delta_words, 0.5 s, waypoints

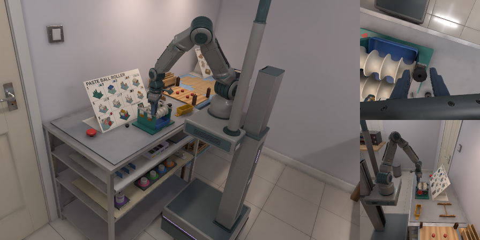R -72 655 1265, 0 100 0, -24 0 -97, 35. Base. Camera 804, 6 48 88, 99 -12 0

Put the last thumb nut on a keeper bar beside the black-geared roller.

R left 49 up 32 away 7 ccw 26 open 6 B500500500
